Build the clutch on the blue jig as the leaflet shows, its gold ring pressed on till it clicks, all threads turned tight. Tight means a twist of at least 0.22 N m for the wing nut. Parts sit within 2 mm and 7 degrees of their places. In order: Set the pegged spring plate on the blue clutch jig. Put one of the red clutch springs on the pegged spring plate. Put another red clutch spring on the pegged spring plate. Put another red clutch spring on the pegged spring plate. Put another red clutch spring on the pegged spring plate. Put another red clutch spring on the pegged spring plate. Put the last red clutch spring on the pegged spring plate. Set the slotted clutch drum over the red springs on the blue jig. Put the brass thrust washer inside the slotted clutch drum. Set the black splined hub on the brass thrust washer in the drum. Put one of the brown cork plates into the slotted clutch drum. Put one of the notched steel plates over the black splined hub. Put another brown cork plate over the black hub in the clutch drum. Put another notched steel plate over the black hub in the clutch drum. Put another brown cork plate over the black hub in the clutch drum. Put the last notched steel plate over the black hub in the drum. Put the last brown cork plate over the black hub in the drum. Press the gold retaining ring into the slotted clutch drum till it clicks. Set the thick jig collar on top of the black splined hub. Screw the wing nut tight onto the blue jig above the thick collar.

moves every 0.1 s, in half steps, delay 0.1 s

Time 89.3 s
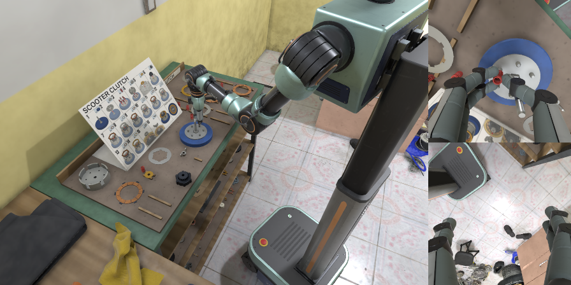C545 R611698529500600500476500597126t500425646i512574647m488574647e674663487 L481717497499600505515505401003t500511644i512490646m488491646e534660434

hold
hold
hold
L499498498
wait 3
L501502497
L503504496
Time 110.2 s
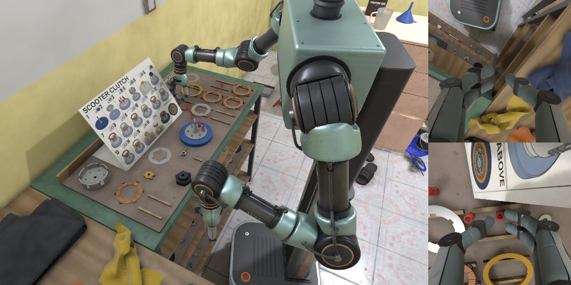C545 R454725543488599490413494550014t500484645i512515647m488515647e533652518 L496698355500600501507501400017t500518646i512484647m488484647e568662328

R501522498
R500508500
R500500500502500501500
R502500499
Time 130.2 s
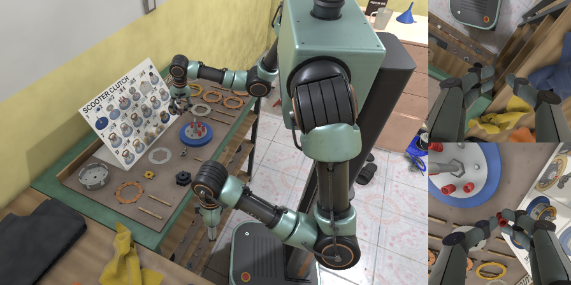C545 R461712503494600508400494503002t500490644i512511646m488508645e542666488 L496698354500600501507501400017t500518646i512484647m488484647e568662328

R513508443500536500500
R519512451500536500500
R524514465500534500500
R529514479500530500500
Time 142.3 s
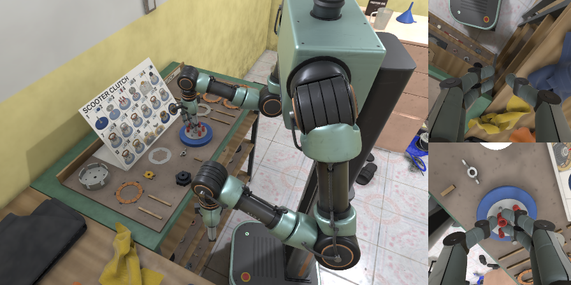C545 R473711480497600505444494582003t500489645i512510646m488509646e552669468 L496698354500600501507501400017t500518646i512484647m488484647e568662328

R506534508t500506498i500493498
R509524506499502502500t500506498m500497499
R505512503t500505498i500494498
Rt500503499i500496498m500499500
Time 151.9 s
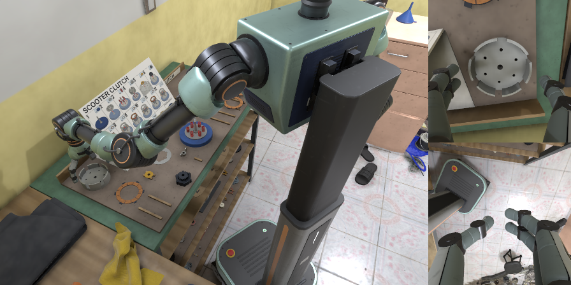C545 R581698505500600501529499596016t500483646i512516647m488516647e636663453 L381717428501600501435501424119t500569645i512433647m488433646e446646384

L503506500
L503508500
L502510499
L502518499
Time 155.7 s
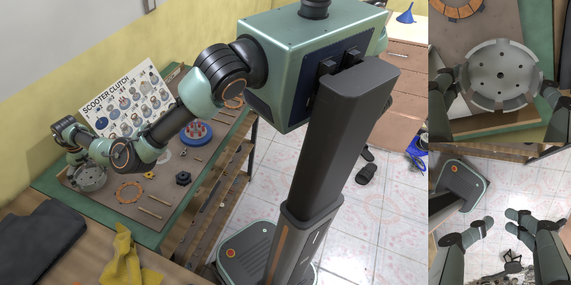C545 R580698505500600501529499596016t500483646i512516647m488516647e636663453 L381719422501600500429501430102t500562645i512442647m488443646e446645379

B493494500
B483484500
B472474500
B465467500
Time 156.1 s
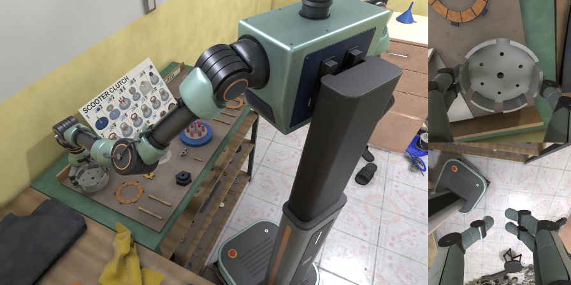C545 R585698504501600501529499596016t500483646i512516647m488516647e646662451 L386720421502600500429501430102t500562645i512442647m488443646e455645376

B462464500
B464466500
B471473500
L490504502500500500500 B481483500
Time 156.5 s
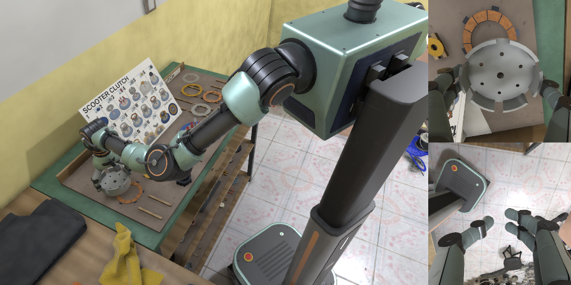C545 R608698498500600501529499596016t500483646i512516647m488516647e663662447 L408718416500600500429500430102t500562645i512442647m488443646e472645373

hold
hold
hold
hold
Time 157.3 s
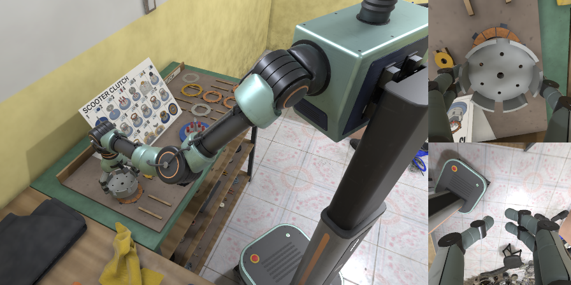C545 R612698497500600501529499596016t500483646i512516647m488516647e668663445 L413719415500600500429500430102t500562645i512442647m488443646e478645371

hold
hold
L518488519
L539478538500502500500
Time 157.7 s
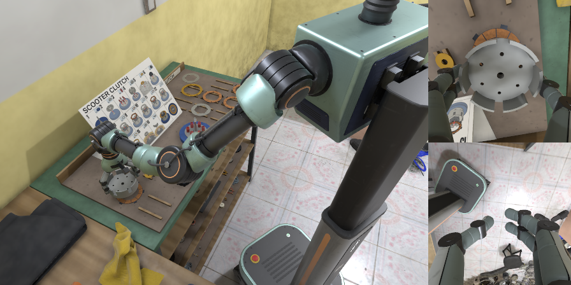C545 R612698498500600501529499596016t500483646i512516647m488516647e668663445 L413719415500600500429500430102t500562645i512442647m488443646e479646371

L553470555500504500500
L559468566500504500500
L567468578500506500500
L568466579500506500500
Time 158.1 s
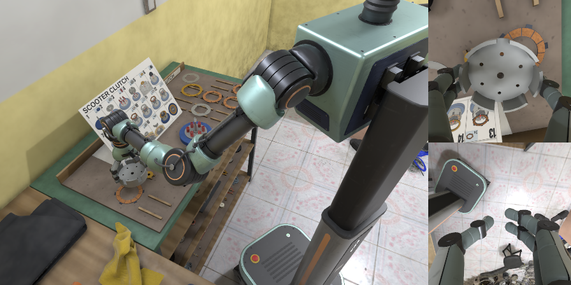C545 R612698497500600501529499596016t500483646i512516647m488516647e668663445 L425714428500600500427500432102t500562645i512442647m488443646e483651375

L567466578500506500500
L569466581500506500500
L568468579500506500500
L568468579502508499500
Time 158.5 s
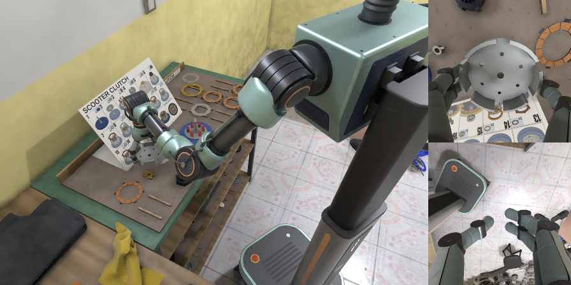C545 R612698497500600501529499596016t500483646i512516647m488516647e668663445 L439708446500600500424500435102t500562645i512442647m488443646e491657386

L568470579502508499500
L569470581500506500500
L568472579500506500500
L569474581502508499500
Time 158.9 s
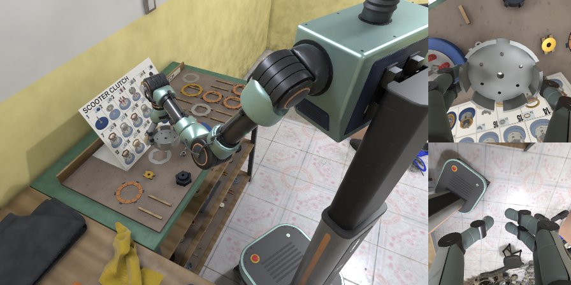C545 R612698497500600501529499596016t500483646i512516647m488516647e668663445 L454702463500600500420500439102t500562645i512442647m488443646e501659402

L570480578500506500500
L570482578500504500500
L563488573502504499500
L555492564502504499500
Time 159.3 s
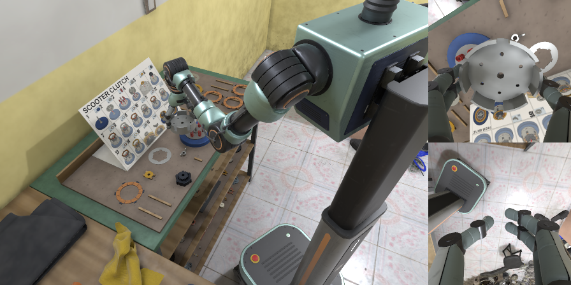C545 R612698498500600501529499596016t500483646i512516647m488516647e668663445 L469698481501600500418501443102t500562645i512442647m488443646e513658418

L544494549500504500500
L530496533
L516498516
L504498502
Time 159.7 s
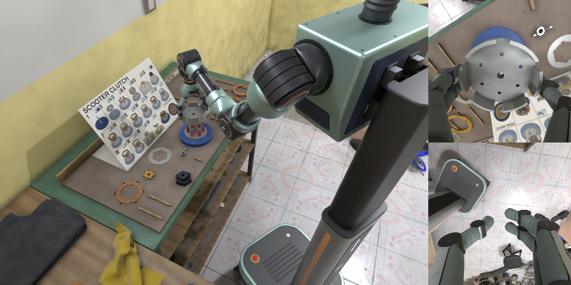C545 R612698498500600501529499596016t500483646i512516647m488516647e668663445 L477698491501600500417500445102t500562645i512442647m488443646e518655424

L500496497
hold
hold
hold
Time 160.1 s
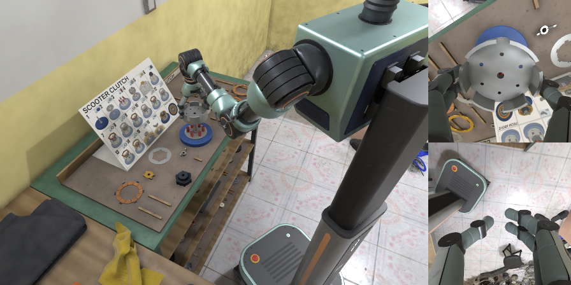C545 R612698498500600501529499596016t500483646i512516647m488516647e668663445 L477698491501600500417501445102t500562645i512442647m488443646e518655424

L501498494
L500502490
L500508493
L499514496
L500524497
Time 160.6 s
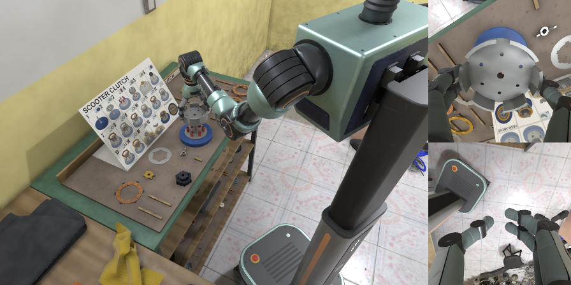C545 R612698498500600501529499596016t500483646i512516647m488516647e668663445 L477701490501600500417501445102t500562645i512442647m488443646e518656423

L500534497
L500540497
L500544497
L502538499
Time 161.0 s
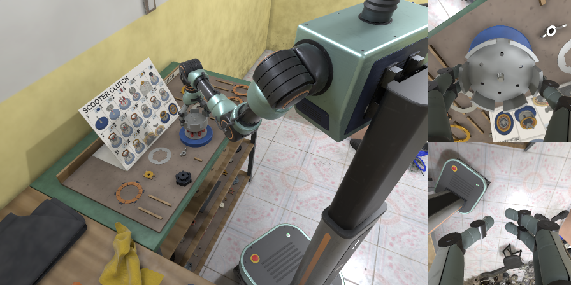C545 R612698498500600501529499596016t500483646i512516647m488516647e668663445 L477711490501600500417501445102t500562645i512442647m488443646e518657422

L502530499
L500516497
L500508497t500479502i500516501m500517501
Lt500493501i500505501m500506501
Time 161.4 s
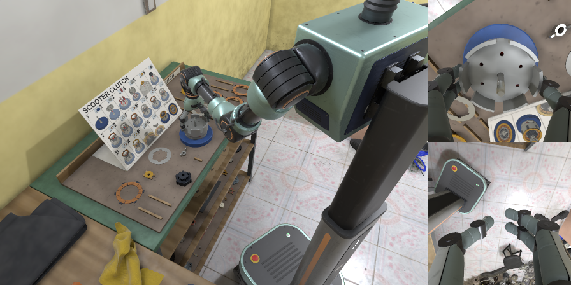C545 R612698498500600501529499596016t500483646i512516647m488516647e668663445 L477716490501600500417501445102t500562645i512442647m488443646e518657422

L502498499t500501500i500499500m500499500
Lt500502500i500498500m500498500
Lt500503500i500497500m500497500
Lt500503500i500496500m500496500
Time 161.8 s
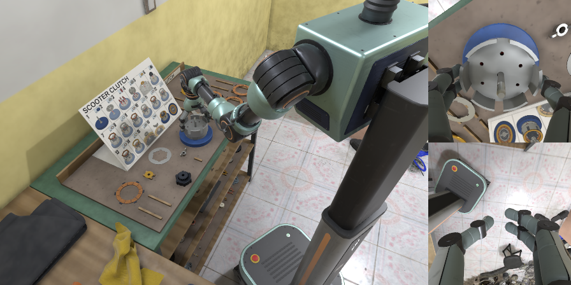C545 R612698498500600501529499596016t500483646i512516647m488516647e668663445 L477716490501600500417501445108t500565645i512440647m488440646e518657422

Lt500503500i500495500m500494500
Lt500501500
hold
hold
hold
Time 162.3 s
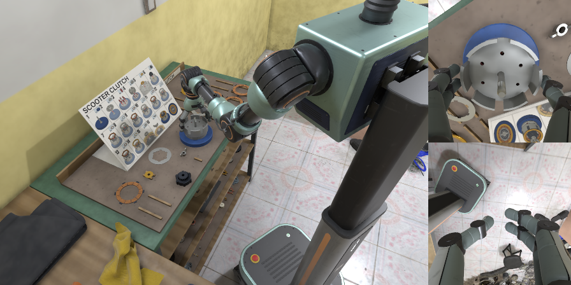C545 R612698498500600501529499596016t500483646i512516647m488516647e668663445 L477716490501600500417501445116t500567645i512435647m488434647e518657422

hold
hold
hold
L499500496
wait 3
L500492497
L500484497
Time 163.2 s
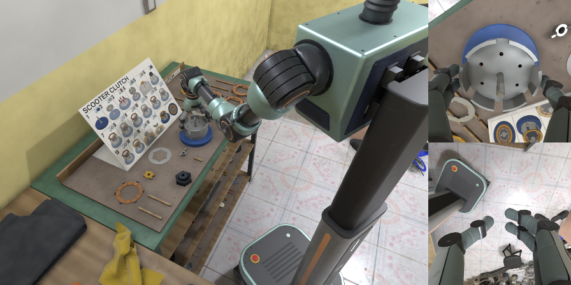C545 R612698498500600501529499596016t500483646i512516647m488516647e668663445 L477716490501600500417501445116t500567645i512435647m488434647e518657422

L501474494500504500500
L503468490500508500500t500493500i500503500m500504500
L497466482500512500500t500485500i500511500m500512500
L489472474500516500500t500487500i500511500m500512500
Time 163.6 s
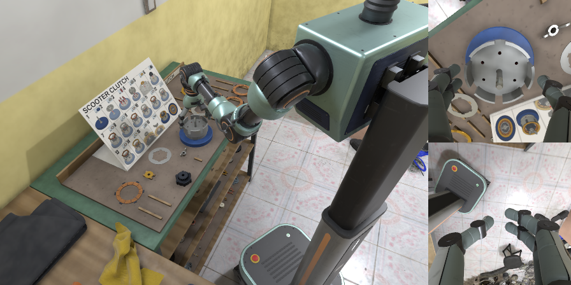C545 R612698498500600501529499596016t500483646i512516647m488516647e668663445 L477710488501600500414501449105t500561645i512438647m488439647e518658421

L477480460500518500500i500511500m500512500
L467488450500520500500t500496500i500511500m500512500
L460496443500522500500t500497500i500511500m500512500
L455502436500524500500t500495500i500511500m500512500
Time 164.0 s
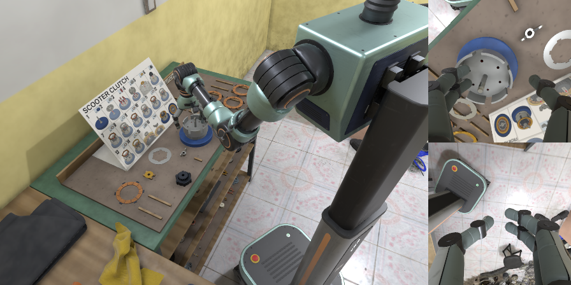C545 R612698498500600501529499596016t500483646i512516647m488516647e668663445 L470707479500600500407500463082t500552645i512452647m488454647e514660413

L451512430500524500500t500493500i500511500m500512500
L447516427500524500500t500491500i500512500m500512500
L443520425500526500500t500491500i500512500m500512500
L442522424500528500500t500492500i500512500m500512500
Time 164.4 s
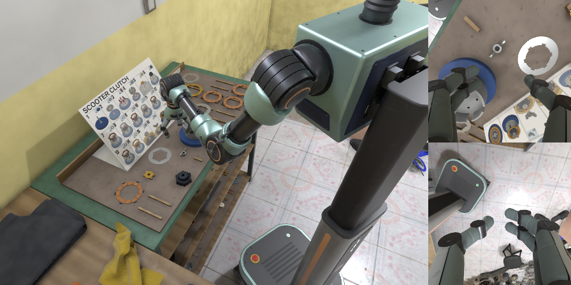C545 R612698498500600501529499596016t500483646i512516647m488516647e668663445 L458711463500600500402500482059t500543645i512466647m488468647e504662399

L444524427500526500500t500489500i500513500m500512500
L445528429500524500500t500488500i500511500m500505500
L447528432500524500500t500488500i500506500m500505500
L450526435500522500500t500488500i500503500
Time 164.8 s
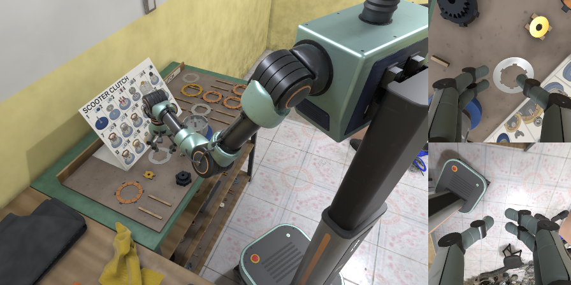C545 R612698497500600501529499596016t500483646i512516647m488516647e668663445 L447716450501600500400501499037t500532645i512478647m488477647e498660389

L456524441500520500500t500497499i500504499m500504499
L460522447500518500500t500491497i500509497m500509497
L466520455500516500500t500498500i500502500m500501500
L472518464501512502500t500490498i500506498m500505499
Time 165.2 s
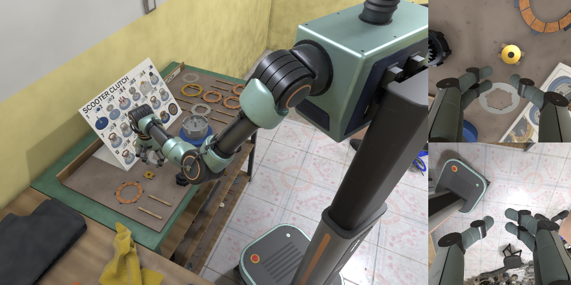C545 R612698497500600501529499596016t500483646i512516647m488516647e668663445 L436722437501600500401501515020t500521644i512484645m488484645e490656379

L480512472501508502500t500501501i500496501m500496501
L489506481500506500500t500501501i500496501m500497501
hold
L500500497
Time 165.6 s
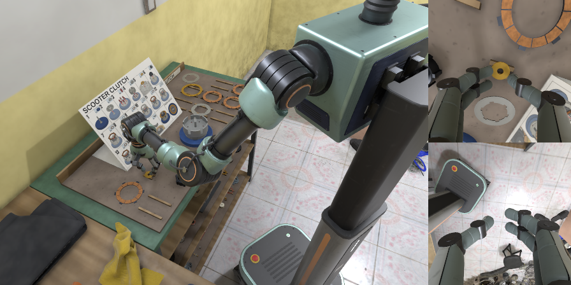C545 R612698497500600501529499596016t500483646i512516647m488516647e668663445 L433724432501600500402501520023t500521645i512481646m488481646e489655377

hold
hold
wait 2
L503496500
hold
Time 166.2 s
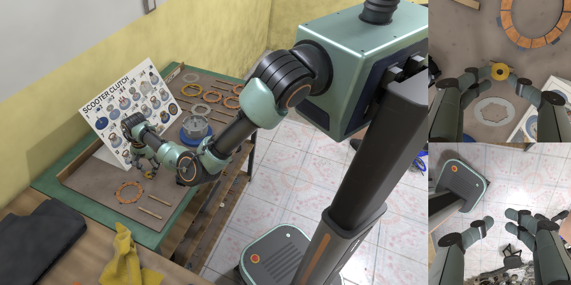C545 R612698497500600501529499596016t500483646i512516647m488516647e668663445 L433725432501600500402501520024t500521645i512480647m488481646e489655377

L503498500
hold
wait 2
L502502499
L503506498
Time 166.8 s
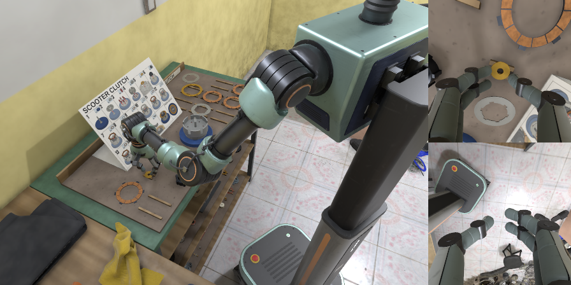C545 R612698497500600501529499596016t500483646i512516647m488516647e668663445 L433725433501600500402501520024t500521645i512480647m488481646e489655377

L502508496
L502508496
L503508498
L502508499
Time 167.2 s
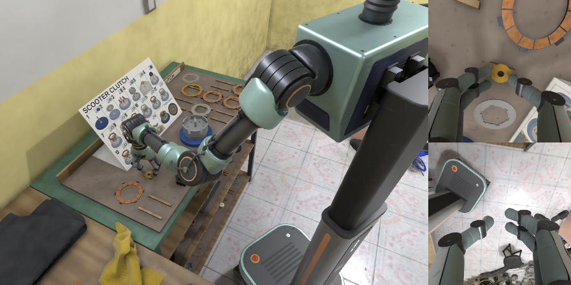C545 R612698497500600501529499596016t500483646i512516647m488516647e668663445 L433727432501600500402501520024t500521645i512480647m488481646e489656378

L502508499
L502504499
hold
L502500499t500497500i500504500m500504500
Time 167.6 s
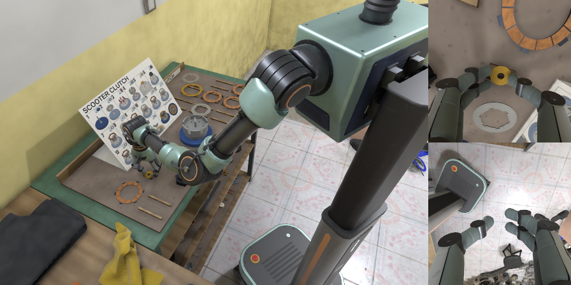C545 R612698497500600501529499596016t500483646i512516647m488516647e668663445 L433728432501600500402501520024t500521645i512480647m488481646e490656378

Lt500496500i500505500
Li500502500m500505500
Lt500496500i500500499m500505500
Lt500496500m500505500
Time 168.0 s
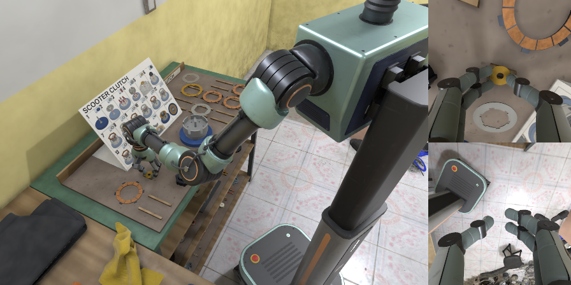C545 R612698497500600501529499596016t500483646i512516647m488516647e668663445 L433728432501600500402501520017t500518645i512482647m488484647e490656378

Lm500500499
Lt500496500m500500499
Lt500498499i500502500m500504499
Lt500496498i500504499m500507498
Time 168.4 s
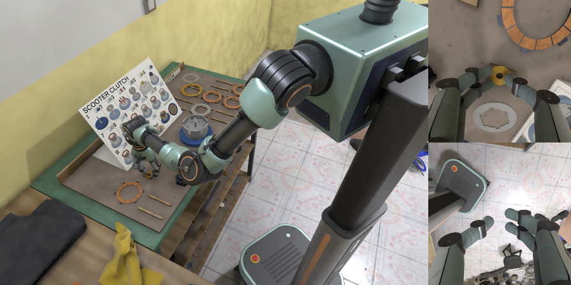C545 R612698497500600501529499596016t500483646i512516647m488516647e668663445 L433728432501600500402501520015t500515645i512482646m488484647e490656378

Lt500493497i500506498m500509497
hold
hold
L502494499
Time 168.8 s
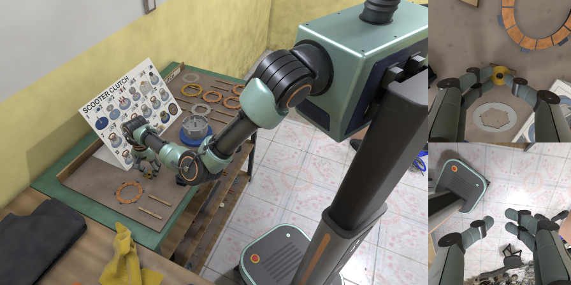C545 R612698497500600501529499596016t500483646i512516647m488516647e668663445 L433728432501600500402501520014t500515645i512483646m488485647e490656378

L503486500
L511470512500498500500
L522458524498494501500
L532452539498492501500
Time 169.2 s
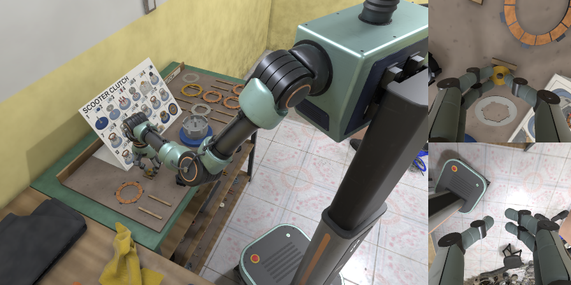C545 R612698497500600501529499596016t500483646i512516647m488516647e668663445 L435723435501600500402501518014t500515645i512483646m488485647e490656378

L540452550500490500500
L548454562502486499500
L554458567500484500500
L560460575500484500500
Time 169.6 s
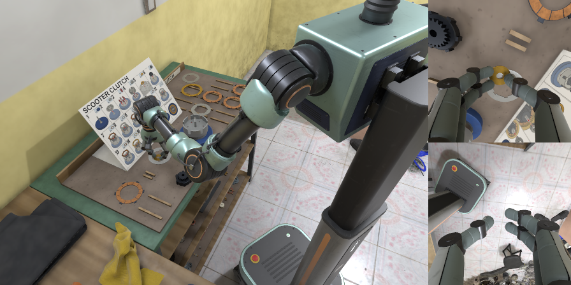C545 R612698497500600501529499596016t500483646i512516647m488516647e668663445 L446713448501600500400501508014t500515645i512483646m488485647e495659386

L560464575500484500500
L561466580500482500500
L563468583500482500500
L562472578500484500500
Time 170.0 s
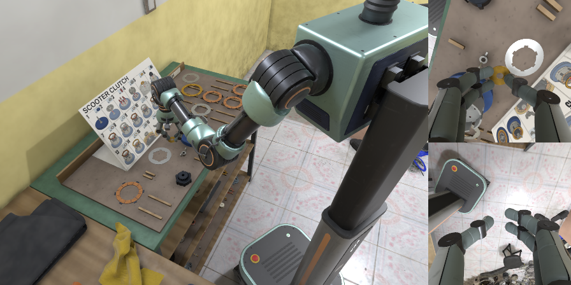C545 R612698498500600501529499596016t500483646i512516647m488516647e668663445 L459706465500600500400500495014t500515645i512483646m488485647e504661402

L561476577500484500500
L556480573500484500500
L550484565500486500500
L543490555502488499500
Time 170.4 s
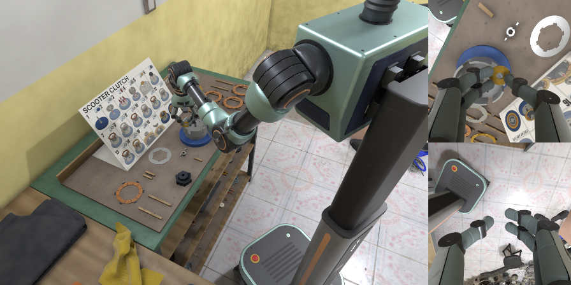C545 R612698498500600501529499596016t500483646i512516647m488516647e668663445 L471702481500600500401500483014t500515645i512483646m488485647e514659416

L535494546502490499500
L527498535500492500500
L518498522500494500500
L510500510
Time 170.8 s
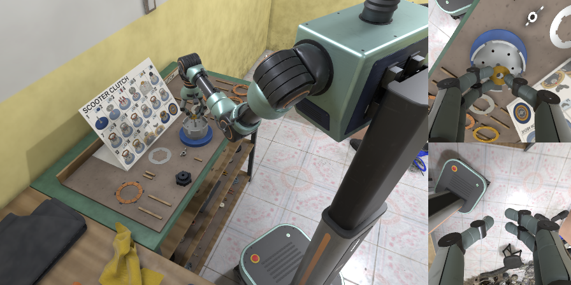C545 R612698498500600501529499596016t500483646i512516647m488516647e668663445 L477702489501600500403501477014t500515645i512483646m488485647e518657422

hold
hold
hold
hold
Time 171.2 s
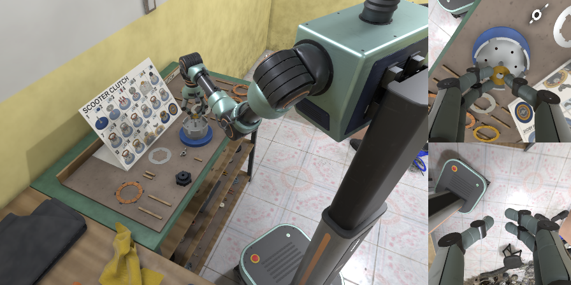C545 R612698498500600501529499596016t500483646i512516647m488516647e668663445 L478702490501600500403501476014t500515645i512483646m488485647e518656423

hold
L498498497
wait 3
L500500497
L498504497
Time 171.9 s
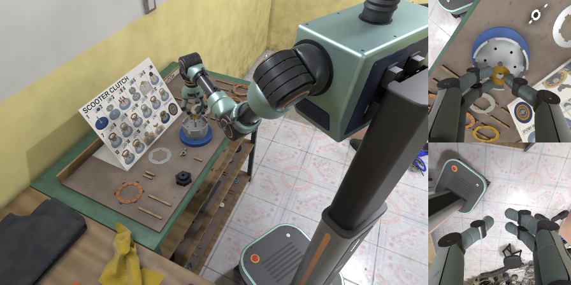C545 R612698498500600501529499596016t500483646i512516647m488516647e668663445 L477702490501600500403501477014t500515645i512483646m488485647e518656423

L498510497
L500518497
L500534497
L500548497
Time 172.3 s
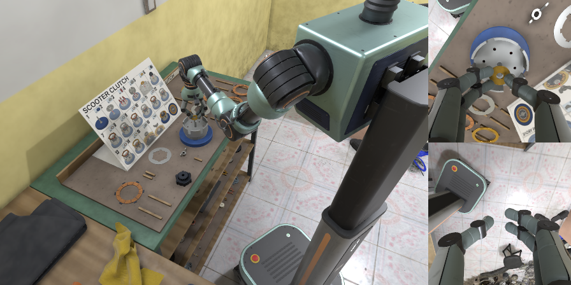C545 R612698498500600501529499596016t500483646i512516647m488516647e668663445 L477704490501600500403501477014t500515645i512483646m488485647e518656423

L500546497
L500536497
L500522497
L500512497
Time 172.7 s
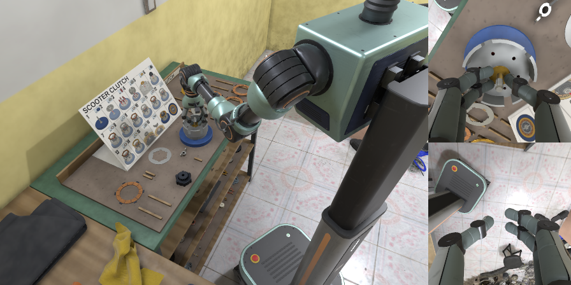C545 R612698498500600501529499596016t500483646i512516647m488516647e668663445 L477715490501600500403501477014t500515645i512483646m488485647e518657422

Lt500496498i500503499m500505498
Lt500501499i500500501m500500499
L502498499t500504500i500498501m500496500
Lt500505501
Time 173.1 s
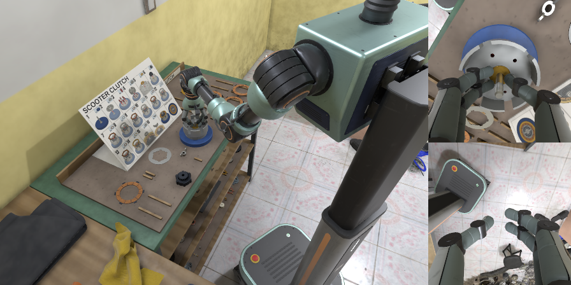C545 R612698498500600501529499596016t500483646i512516647m488516647e668663445 L477716490501600500403501477015t500516644i512483646m488485646e518657422

hold
hold
Li500499500
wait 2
L500492497
L501484494
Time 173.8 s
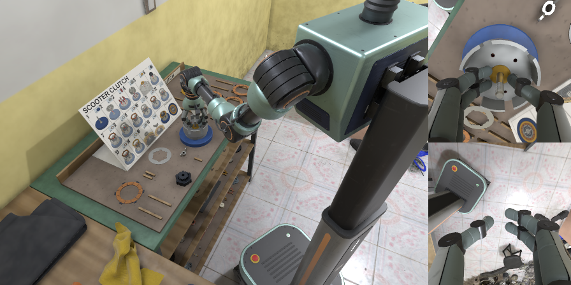C545 R612698498500600501529499596016t500483646i512516647m488516647e668663445 L477716490501600500403501476022t500520646i512481647m488481646e518657422

L508472477500502500500
L513462456t500504500i500496500m500496500
L509462433500502500500t500512500i500488500m500487500
L500472412500504500500t500512500i500488500
